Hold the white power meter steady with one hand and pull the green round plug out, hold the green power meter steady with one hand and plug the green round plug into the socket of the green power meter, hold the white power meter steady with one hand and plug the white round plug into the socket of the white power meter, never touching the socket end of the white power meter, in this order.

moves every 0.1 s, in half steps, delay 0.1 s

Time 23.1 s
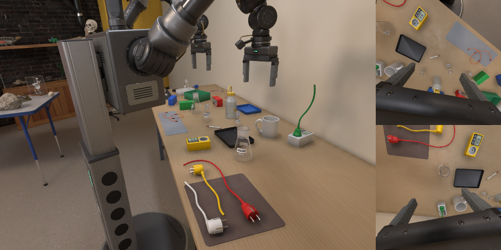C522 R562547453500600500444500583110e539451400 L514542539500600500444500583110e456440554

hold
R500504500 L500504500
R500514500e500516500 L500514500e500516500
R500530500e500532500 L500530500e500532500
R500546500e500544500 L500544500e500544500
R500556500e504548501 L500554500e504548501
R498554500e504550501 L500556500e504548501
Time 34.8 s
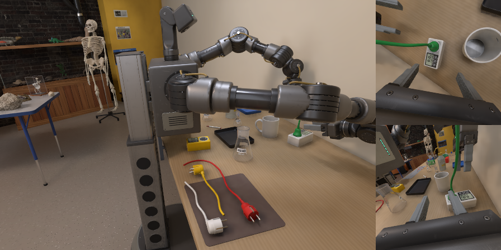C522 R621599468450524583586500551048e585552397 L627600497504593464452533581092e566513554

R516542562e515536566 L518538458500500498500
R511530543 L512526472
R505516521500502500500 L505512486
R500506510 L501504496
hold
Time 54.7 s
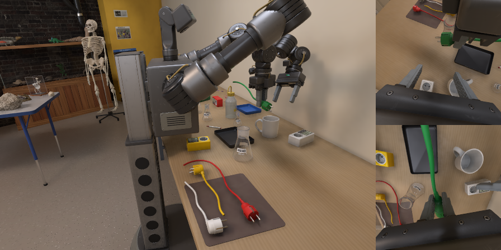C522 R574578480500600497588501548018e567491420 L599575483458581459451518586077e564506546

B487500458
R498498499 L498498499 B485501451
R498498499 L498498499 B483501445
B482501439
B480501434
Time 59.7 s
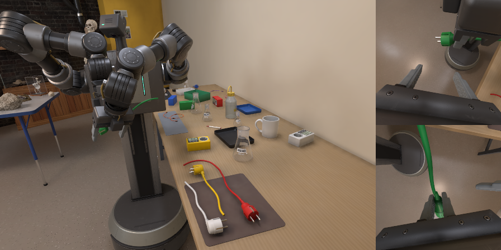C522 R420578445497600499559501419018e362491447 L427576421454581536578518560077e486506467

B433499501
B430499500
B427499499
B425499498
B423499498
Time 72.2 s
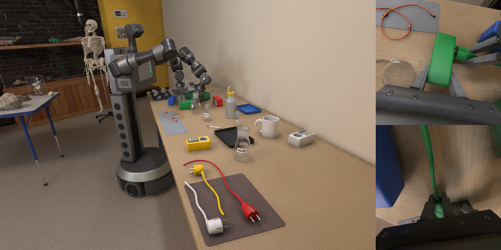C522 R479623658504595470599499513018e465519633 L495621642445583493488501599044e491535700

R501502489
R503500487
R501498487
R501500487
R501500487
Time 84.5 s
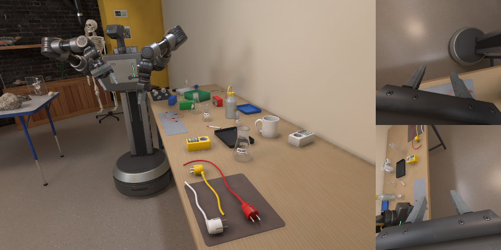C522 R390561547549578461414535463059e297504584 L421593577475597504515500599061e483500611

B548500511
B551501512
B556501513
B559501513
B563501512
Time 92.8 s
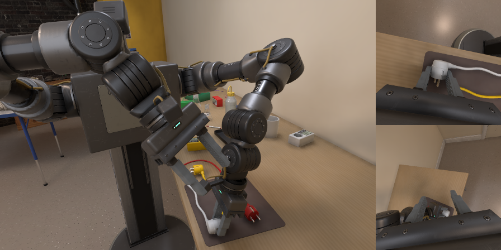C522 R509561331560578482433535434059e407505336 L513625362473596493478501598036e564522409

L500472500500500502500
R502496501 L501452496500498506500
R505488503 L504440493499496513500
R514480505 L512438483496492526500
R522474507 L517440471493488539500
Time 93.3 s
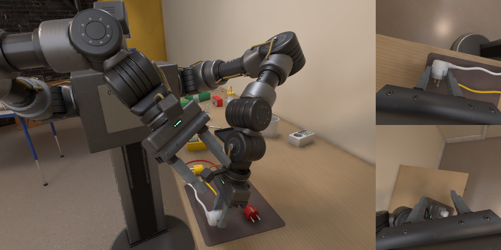C522 R510559331560578482433535434059e408504336 L514613360465593491475500597036e568518414

R529474507 L524448463490484550500
R531480509 L527452458489482556500
R529488509 L531454457488480559500
R529496507 L530454455488480559500
R529506507 L532452455488480559500
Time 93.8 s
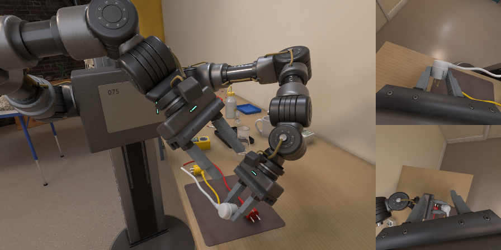C522 R518555333560578482433535434059e415501340 L521599349427563474461492592036e582532429

R531516507 L532450455488480559500
R531528509 L534450456488480559500
R529538509 L534450456488482559500
R527544508 L533452459489482556500
R524544504 L530458464490484550500
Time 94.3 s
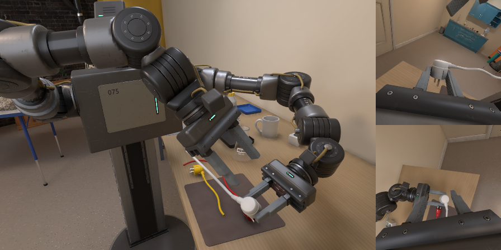C522 R526563335559578482433535434059e423506341 L530587339412519457453479586036e587553436

R518538506 L524468471493486537500
R512526505 L514478482494490526500
R503512503 L504488491
hold
hold
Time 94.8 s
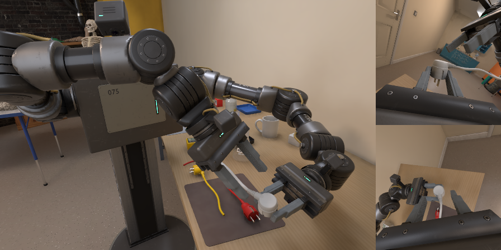C522 R528568336560578482433535434059e426509341 L534583335413504451452475584036e586563438

R500500500 L498500500
R500500500500502500500
hold
hold
hold
hold
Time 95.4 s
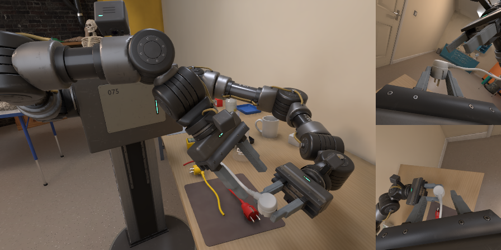C522 R528568336559578481433535435059e426509341 L533583335413504451452475584036e586563438

R508508498501498498497
R515516494501496498500
R524530490501496498500
R530536488501496498500
R529536491
R523526494
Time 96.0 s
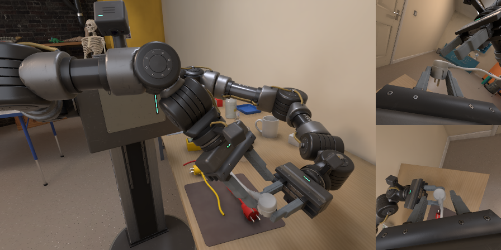C522 R533574334561577484435537433056e430516340 L533584335413504451452475584036e586563438

R512514497
R504506499
R500502500
hold
R500500500500500498460
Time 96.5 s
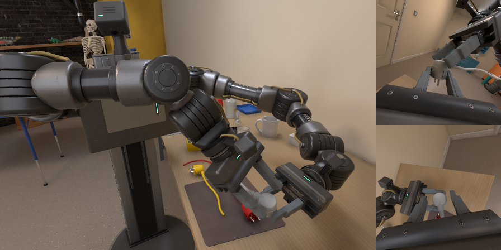C522 R535577333562577484436538433056e431517341 L533583335413504451452475584036e586563438

R500500500500500498460
R500500500500500500460
R500498500500500500460
R500498502500500500490
R500498502500500500490
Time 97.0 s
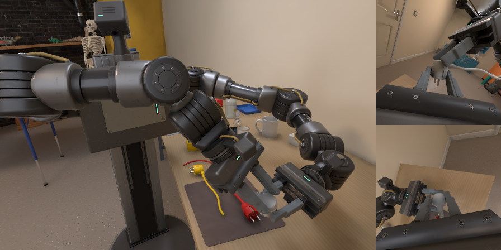C522 R536577333562577484436538433033e431518340 L533583335413504452452475584036e586563438

R500498500500500500490
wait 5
L498500500500500500526
hold
hold
hold
R498500500
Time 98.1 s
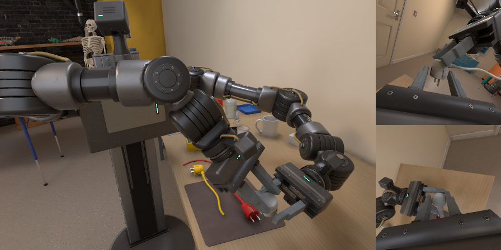C522 R536577333562577484436538433033e431517341 L533584335413504451452475584062e586564438

hold
hold
hold
L510498506
L526498514
L548494525507500502530
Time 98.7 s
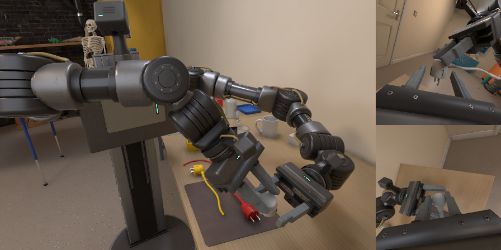C522 R535577333562577484436538433033e431518340 L536583337413504451452475584062e586563439

R500498502498498500500 L560486534518500506500
R501496504496498501500 L563472536535500510500
R499494504494498501500 L551458531558502516500
R499494504494498501500 L539448523574500523500
R499496502495498503500 L532446521584496524500
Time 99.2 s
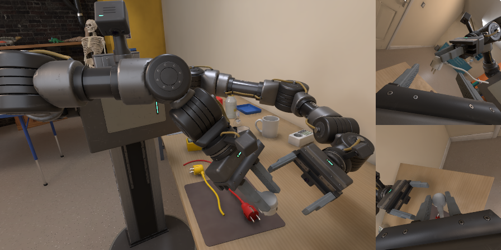C522 R536576334561577482436535431033e432516341 L549576344412511454457440568092e590555445

R499496504493498504500 L528450520588494521500
R499494504492498502500 L525452518590492521500
R499492504492498502500 L523454517591488518500
R499492502494498501500 L522456515589484517500
R500492502494498501500 L520460514588480515500
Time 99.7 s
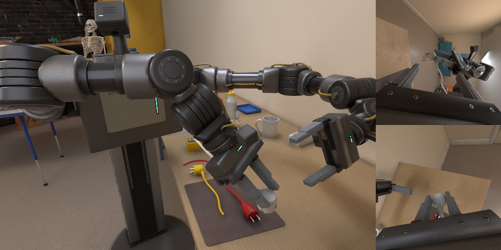C522 R536575334560577478437529428033e433514343 L557563349412530462471405492092e589539442

R501494504495498503500 L520462514590476515500
R501494504493498504500 L518464514588474513500
R499494504492498502500 L513468511585470510500
R499494504492498502500e502484510 L511470510586466507500
R499494502494498501500 L508472508584464506500
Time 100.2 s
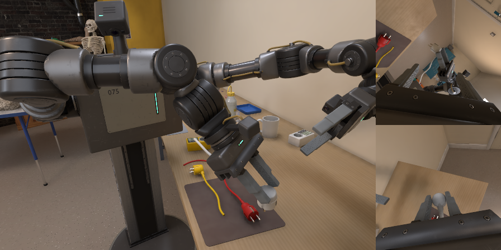C522 R536574335559577475438523425033e435511345 L560555352417545468490431428092e583522434

R499494504493498504500 L505472505584460506500e459432467
R499494504492498502500 L503478503581456504500e464440480
R501494504492498502500 L501480504579452503500e465446482
R501494504494498501500 L499482502577448503500e465450484
R499494504495498503500 L494484500577444501500e468456485
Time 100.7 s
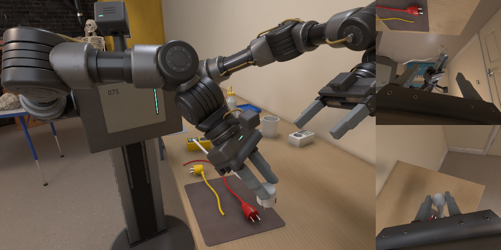C522 R536572336558576471439518423033e436509347 L561549353426562474528494404092e573507428

R499494502493496504500 L491488498574440500500e468460489
R501494504492496502500 L489488499572436499500e471462493
R501492504492498502500 L487490497567434498500e474466496
R499492504494498501500 L486492495565430498500e474470494
R499494504494498501500 L484494494561426497500e473474492
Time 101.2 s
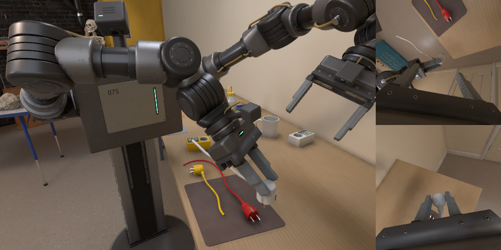C522 R536571337557576468440511421033e437507349 L559546352439577479573543447092e566498426

R499494504494498501500 L482496492559424496500e478476495
R501494504493498504500 L477498489555420497500e481476497
R501492504493498504500 L477500489552416495500e478480495
R501494504492498502500 L477502491549416496500e478482493
R499494504492498502500 L477504489544416495500e479486489
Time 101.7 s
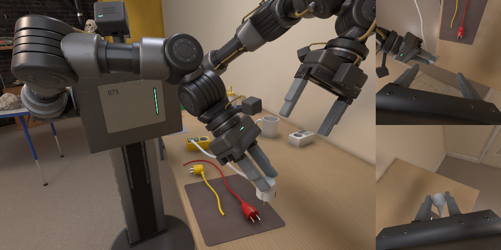C522 R536569338556575465442505419033e438505352 L554546350456588482583547529092e560492425

R499494502494498501500 L476508487538418495500e481490488
R499496502496498501500 L479510489532428494500e482496486
R500498502496498501500 L486508493522448497500
R500498502 L491504498512470499500
hold
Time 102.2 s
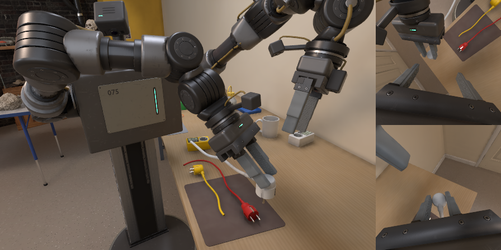C522 R536569338555574463443501418033e439504353 L549548348469594484556532577092e557491421

L500500500
L500498500500500500500
hold
hold
L500500500 B501500504
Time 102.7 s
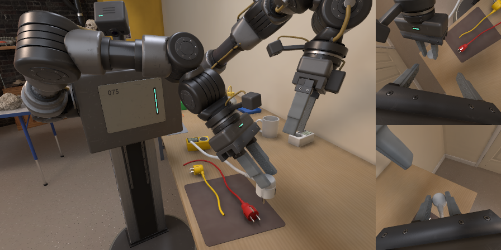C522 R536569338555574463443501418033e439504353 L549548348469594484555531578092e557491421

B503500512
B505500522
R504500501 B507500532
R505500503 L505500503 B509500541
L503500503 B511500549
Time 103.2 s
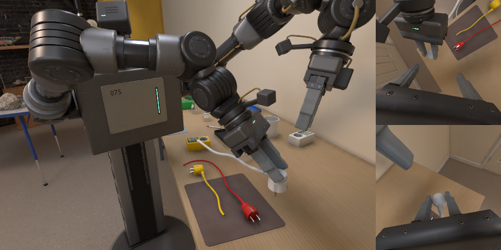C522 R548569345558574468450501413033e450504351 L560548356471594482548531582092e561491429

B513501556
L500500502 B515501563
R500500502 B516501568
B517501573
R500498502 B518501580
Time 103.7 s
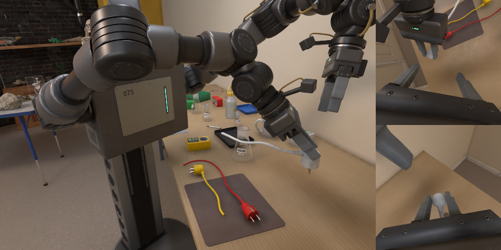C522 R576569367564574482471501404033e479504351 L585548381475594476528531591092e570491453

B519501583
B520502586
L500500502 B520502588
R500500502 B520502588
B520502585
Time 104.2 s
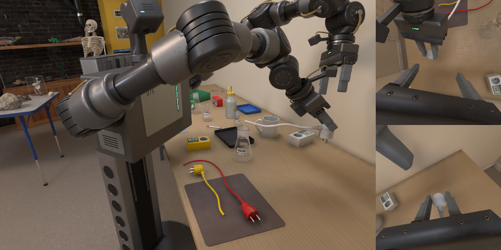C522 R604569406567574502501501400033e517504362 L609548422484594469499531595092e572491486

B520502585
R498498499 B519502583
B518501578
B517501573
B516501569
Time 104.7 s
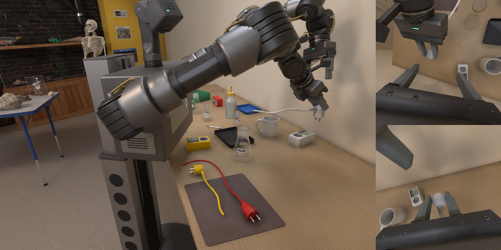C522 R619569453563574522532501405033e548504381 L620548469494594466470531590092e566491516

B515501563
L498498499 B513501556
B511501548
R499498496 L499498496 B509501540
L499498496 B507501530
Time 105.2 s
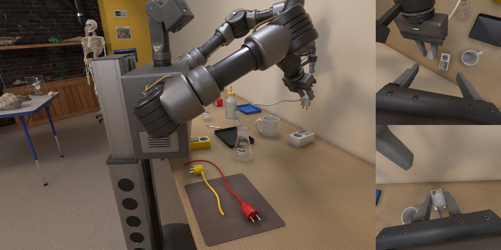C522 R621569479558574532547501412033e565504399 L619548495500594465455531584092e557491535

B505500521
R499500496 L499500496 B503500512
R499500496 L499500496
R499498496
hold
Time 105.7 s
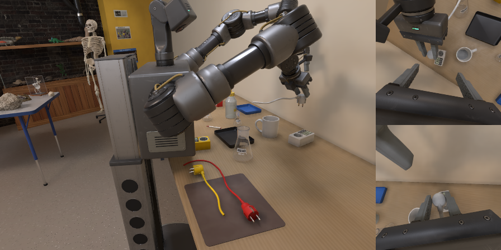C522 R622569485557574535551501414033e568504403 L618548501502594465452531582092e554491538

hold
hold
R501494487 L503506497
R501488471 L507512494
R503482446 L516530488
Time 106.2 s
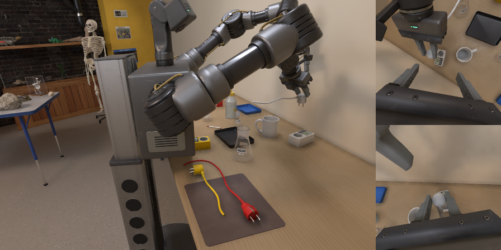C522 R621567483557574535551501414033e568503400 L619549500502594465452531582092e555492538

R503484429 L522548482
R504498427 L530572478
R503516439 L532586478
R503534464 L531596482
R501546489 L527598485
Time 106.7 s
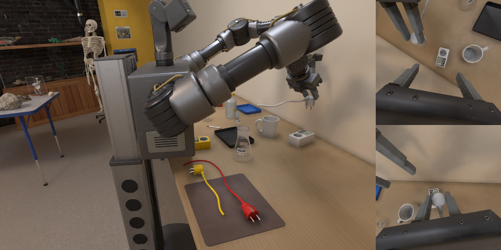C522 R622569467557574535551502414033e570503385 L626567495501594465452531582092e563504536

R500558515 L523600486
R499566529 L521602484
R500572541e513542550 L521604484
R500576548500502500500 L519602487
R496578549 L517596487e523572486
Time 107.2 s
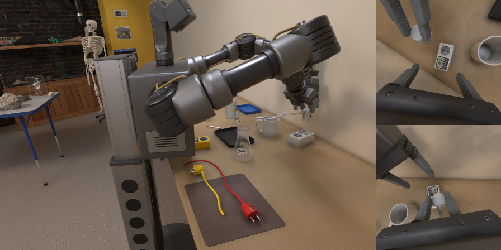C522 R622586475557575534551501414033e574513394 L631593492501594465452531582092e570521535

R497574544 L516586490501500498500e519570487
R498556533 L511566493e513550486
R500538523 L507544494
R499514511 L503518497
hold
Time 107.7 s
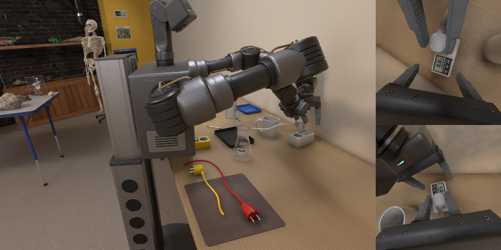C522 R622599483557575534550501413033e575522402 L634608490502594466452531582092e573532532

L498498500500500500500
hold
hold
R500500500 L499510504500500500490
R500502500 L500522506
R500504500 L499536504
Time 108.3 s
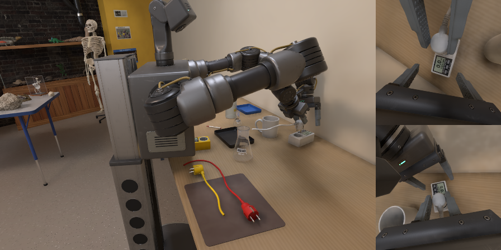C522 R622599483557574534550501413033e575522402 L634609490502594466452531582092e573533533

R500506500 L500544500500502500500
R500508500498498500500 L500546494
R498508500 L499540488
R498508500 L500528490
R498506500 L500516494
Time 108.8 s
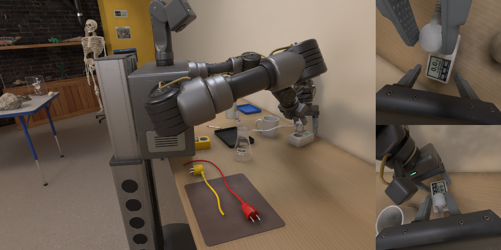C522 R622600483557575534551501414033e575523403 L634620489501594466453531583082e574540531

R500506500
R500506500 L500502498500500500460
R500506500 L500500498500500500460
L500500498500500500460
L500500500500500500460
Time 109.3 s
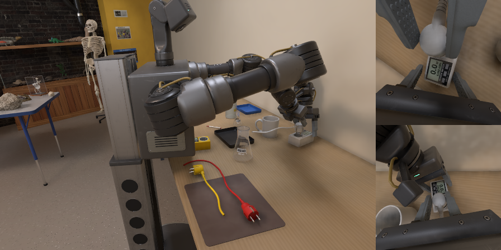C522 R622602483557575534551501414033e575525403 L634621489501594466453531583066e574540530

L500502500500500500490
L500506500500500500490
L500508500500500500490
L498512500
L498518500
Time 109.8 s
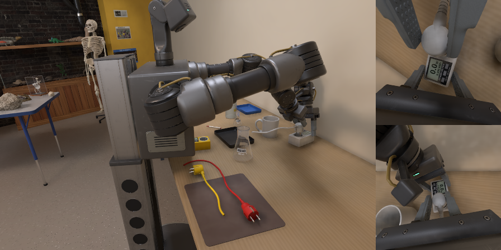C522 R622602483557575534551501414033e575525403 L634621489501594466453530583064e574540530

L498520500
L498522500
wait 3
R502502501
R505504503
hold
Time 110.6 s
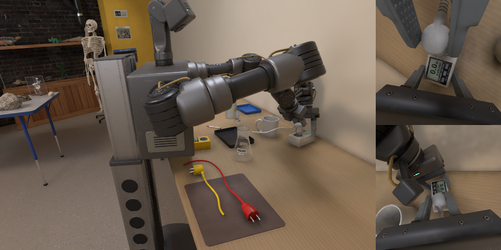C522 R622602483557575534551501414033e575525403 L634621489501594467453530583064e574541530

hold
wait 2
R504504501
R502508501500502498500
R502512500
R502514500
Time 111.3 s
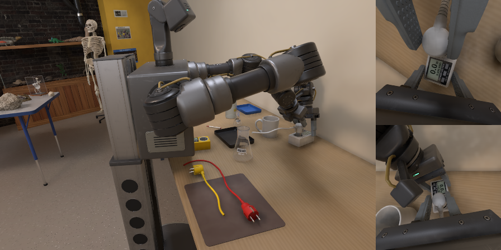C522 R622603483558574534550500414033e576526404 L634621489501594467453530583064e574540530

R504514501498502500500
R502514501
R500514502
R502514501
R502514501
